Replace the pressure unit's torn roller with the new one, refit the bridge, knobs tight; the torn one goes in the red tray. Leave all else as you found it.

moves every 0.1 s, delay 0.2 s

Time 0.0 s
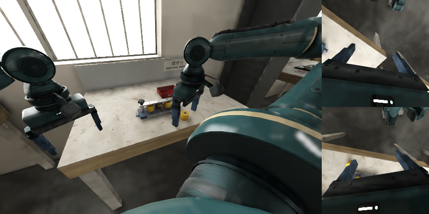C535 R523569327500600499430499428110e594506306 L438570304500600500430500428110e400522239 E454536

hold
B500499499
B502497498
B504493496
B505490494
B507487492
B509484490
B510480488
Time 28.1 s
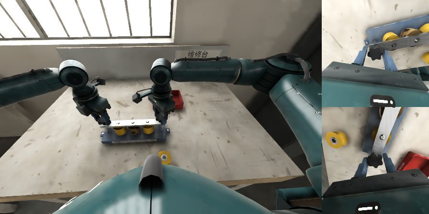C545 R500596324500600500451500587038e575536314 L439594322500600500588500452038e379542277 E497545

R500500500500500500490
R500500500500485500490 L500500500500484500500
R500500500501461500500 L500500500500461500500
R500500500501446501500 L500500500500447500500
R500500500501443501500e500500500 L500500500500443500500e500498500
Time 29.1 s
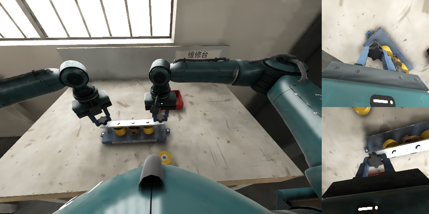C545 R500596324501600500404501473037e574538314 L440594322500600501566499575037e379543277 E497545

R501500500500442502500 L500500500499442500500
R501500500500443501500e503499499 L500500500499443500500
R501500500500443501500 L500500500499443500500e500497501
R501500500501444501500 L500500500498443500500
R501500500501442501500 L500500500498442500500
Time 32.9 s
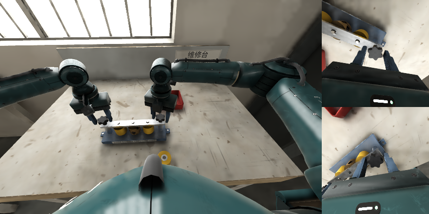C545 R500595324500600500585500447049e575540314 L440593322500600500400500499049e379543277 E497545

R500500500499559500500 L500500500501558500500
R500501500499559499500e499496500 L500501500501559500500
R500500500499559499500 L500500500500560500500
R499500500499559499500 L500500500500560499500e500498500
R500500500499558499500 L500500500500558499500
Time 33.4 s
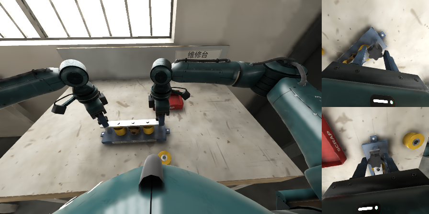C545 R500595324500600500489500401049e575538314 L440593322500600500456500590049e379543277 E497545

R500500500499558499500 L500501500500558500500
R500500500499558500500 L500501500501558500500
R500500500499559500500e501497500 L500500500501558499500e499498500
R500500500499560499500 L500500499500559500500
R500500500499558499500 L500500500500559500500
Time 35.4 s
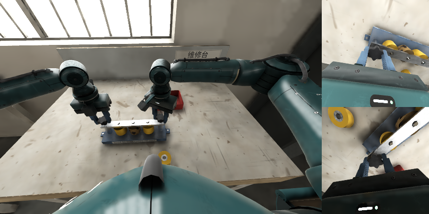C545 R500596324501600499403501523037e574538314 L440594322500600500594500534037e379544277 E497545

R500500500501443503500 L500500500499443501500
R500500500501442503500e505502499 L500500500499442500500
R501500500501442502500 L500500500499442500500
R501500500500442502500 L500500500499443500500
R501500500500442502500e503501499 L500500500499443500500e499497499
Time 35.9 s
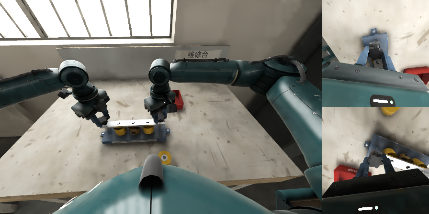C545 R499596324501600500436501423037e574538314 L440593322500600501512499599037e379543277 E497545

R501500500500442502500 L500500500499442500500
R501500500500443502500 L500500500499442500500
R501500501500444502500 L500500500499443500500
R501500501501442502500e504499499 L500500500499442500500
R501500501501442502500 L500500499499442500500e501498501
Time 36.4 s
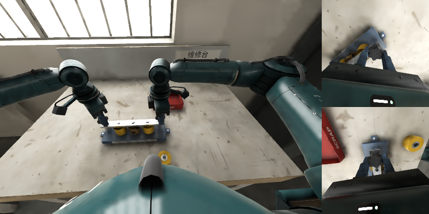C545 R499595324501600500539499408037e574539314 L440593322500600501417499556037e379543277 E497545

R501500501501443501500 L500500499499443499500
R501499501501442502500 L500500499499442499500
R501499501501442502500 L500499500499442500500
R501498502501442502500 L500499500499442500500e499497500
R500498502501443503500e504498499 L500498500499443500500
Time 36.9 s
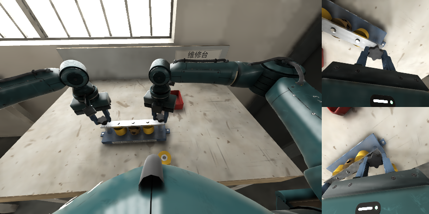C545 R500596324501600499600499493037e574540314 L440593322500600501413500451037e379544277 E497545

R500497501501442503500 L500498500499442500500
R500497501501445503500 L500497500499445500500
R500497501500465503500 L500497500499465500500
R500497501500487502500 L500497500500487500500
R500497501500498502500
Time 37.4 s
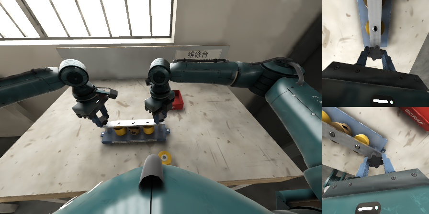C545 R500595324502600500557499582037e574540314 L440593322500600500497500400037e379542277 E497545

hold
R500500500500500500500 L500500500
hold
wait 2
R500500500500500500512 L500500500500500500512
hold
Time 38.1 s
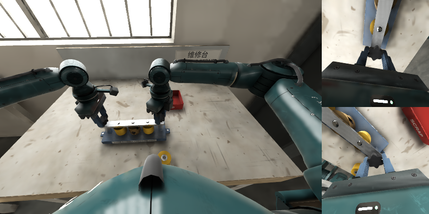C545 R500595324502600500552499585037e574540314 L439593322500600501502501400037e379543277 E497545

hold
hold
R500500500500501500500 L500500499500501500500
R500499500500519502500 L500499499500518500500
R500497501500543502500 L500498500500541499500
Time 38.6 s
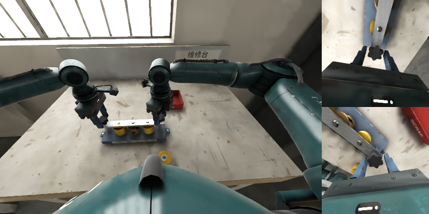C545 R500595324502600500552499585049e574540314 L439593322500600501502501400049e379543277 E497545

R500498501499555500500 L501499500499554499500
R500499500499558499500e500497500 L500500500500558500500
R500500500499558499500 L500500501501559500500
R500500500499558500500 L500500500500559500500e499496500
R500501500499559500500 L500500500500559500500
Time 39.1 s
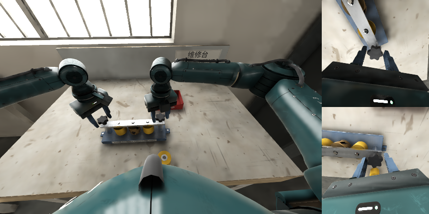C545 R500595324500600500599500516049e575540314 L440593322500600500426500433049e379543277 E497545

R500500500499559499500e500497500 L500500500500559500500
R500500500499559499500 L500501500500558500500
R500500500499559499500 L500501500500559499500
R500501500499559499500e500498500 L500500500500559499500
R500501500499558500500 L500500500500558500500
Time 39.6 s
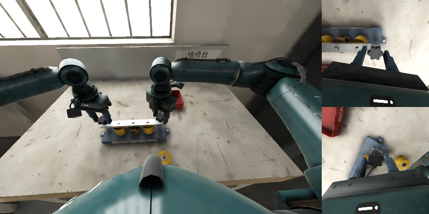C545 R500595324500600500556500417049e575540314 L440593322500600500408500538049e379543277 E497545

R500500500499559500500 L500500500501559500500
R500500500499559499500e500497500 L500500500501559500500e500498500
R500500500499559499500 L500500500500559500500
R500500500499559500500 L500500500500559500500
R500501500499558500500e499498500 L500501500500558499500
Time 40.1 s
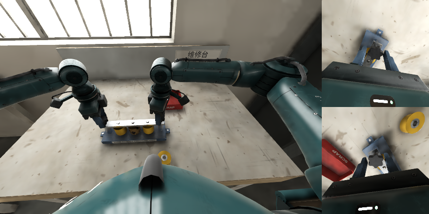C545 R500595324500600500450500413049e575538314 L440593322500600500494500600049e379543277 E497545

R500501500499558499500 L500501500500559499500
R500500500499559499500 L500500500500559500500e499497500
R500500500499559500500 L500500500501559500500
R500500500499559500500e499496500 L500500500501559500500
R500500500499558499500 L500500500500558500500
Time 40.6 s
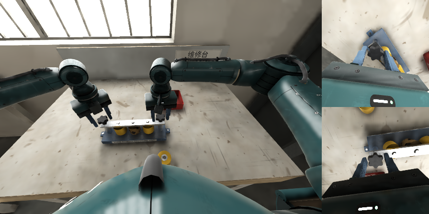C545 R500595324500600500400500507049e575537314 L440592322500600500587500549049e379542277 E497545

R500500500499554499500 L500501500500554500500
R500501500499546500460 L500501500500547499460
R500500500500531500460 L500500500500531499460
R500500499500512500460 L500500500500512500460
R499500500500502500490 L500500500500502500461
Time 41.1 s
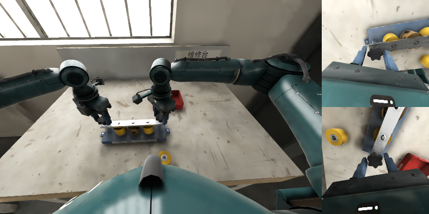C545 R500595324500600500449500586039e575537314 L440593322500600500589500455042e379544277 E497545

R499500500500499500490
R499500500500482501490 L500500500500483500500
R499500500501459501500e499498500 L500500500500459500500
R499500500501446501500 L500500500500446501500
R499500500501442501500 L500500500499442501500e500497501
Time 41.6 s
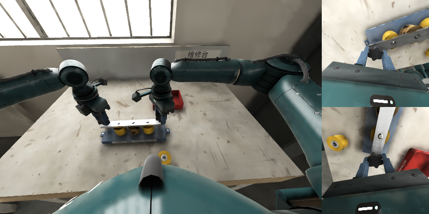C545 R500595324500600499438500578037e574537314 L439593322501600500594500467037e378544277 E497545

R500500499501443502500 L500500500499443501500
R500500499501442502500e501502500 L500500500499442501500
R500500499501443502500 L500500500499443501500
R500500499501443502500 L500500500499443501500
R501500499501443502500 L500500500499443501500
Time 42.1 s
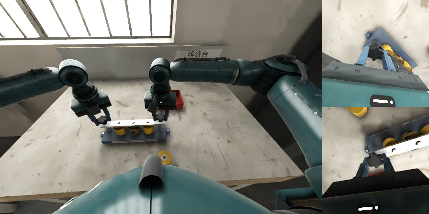C545 R500596324501600499402501481037e574539314 L440594322501600501573499569037e379544277 E497545

R501500499500443502500e503499499 L500500500499442500500
R501500500500443502500 L500500500498443500500e499499500
R501500500500442501500 L500500500498442500500
R502500500500442501500 L500500500498442500500
R502500500501442502500 L500500500499442500500
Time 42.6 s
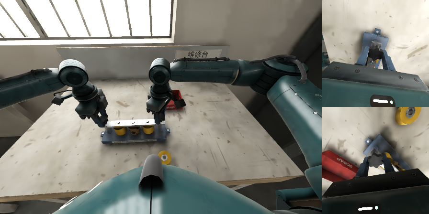C545 R499595324500600500471500404037e574538314 L440593322500600501473499596037e379543277 E497545

R502500501501442502500e504500499 L500500500499442500500
R502500501501443501500 L500500499499442499500
R502500501501443501500 L500500500499442499500e499497499
R502500502501443501500 L500500500499443499500
R501499502501443502500 L500499500499443499500
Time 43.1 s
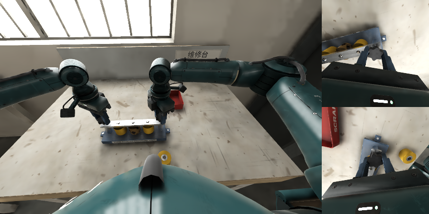C545 R499595324500600499572499431037e574539314 L440593322500600501402499519037e379543277 E497545

R501499502501442502500e505501499 L500499500499442500500
R501498502502442503500 L500498500500442500500
R501498502501443503500 L500498500500442500500
R500497502501443503500e503499499 L500498499499443500500e500497500
R500497502501444503500 L501499500500444500500
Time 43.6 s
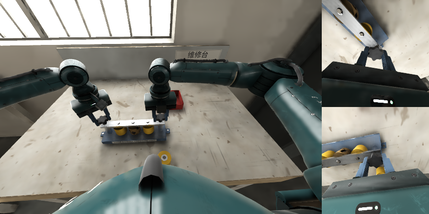C545 R500595324501600499595499532037e574540314 L440593322500600500438500422037e379543277 E497545

R500497501500460503500 L500499500500460500500
R500499501500484501500 L500500500500484500500
hold
R500500501501500500500
hold
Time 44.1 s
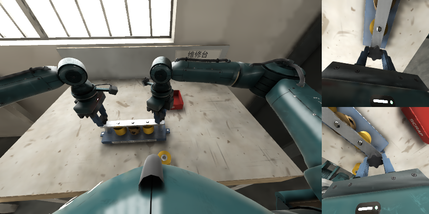C545 R500594324500600499553501585037e575540314 L439592322500600500502500400037e379543277 E497545

hold
R500493501 L500493500
R500484501 L499484500
R512484501 L488484499
R529490501 L472490498
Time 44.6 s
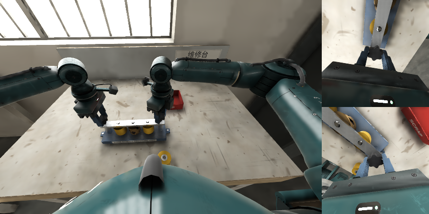C545 R500592324500600500553501585037e575539314 L440590322500600500502500400037e379541277 E497545

R542498502e538499487 L459498498
R548505503e544499482 L452505497
R547516503e540508481 L453516497
R539528503e533515483 L461528498
R526540502e520518488 L475540499e496505488
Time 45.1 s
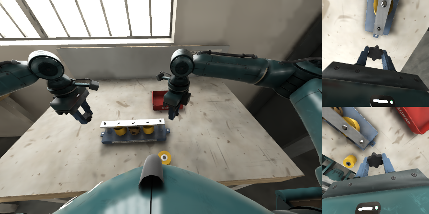C545 R519590326499600500553501585037e595539306 L420588321501600500502500400037e370542262 E497545

R512548501e508521494 L488547499e498509492
R503543501 L497541500
R500533500 L500533499
R499522500 L501522500
R499514500 L500514500
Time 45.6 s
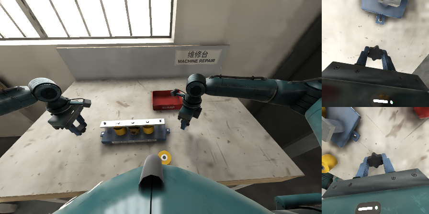C545 R528612326500600499553501585037e600549303 L411610320500600500501500400037e369547258 E497545

R500507500 L500507500
hold
hold
R500500500 L500500500
hold
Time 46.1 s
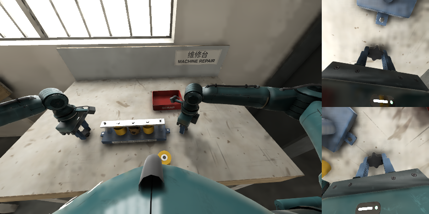C545 R528617326499600499552501585037e600551303 L411615320500600500501500400037e369548258 E497545

hold
hold
hold
R500500500500500500523 L500501500500500500523
hold
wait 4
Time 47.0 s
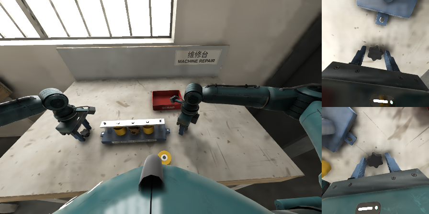C545 R528617326499600499552501585060e599551303 L411616320500600500502500400060e369548258 E497545

R500497500 L500496500
R500490500 L500489500
R501482500 L500481500
R501476500 L500476500
R500470499 L501467500
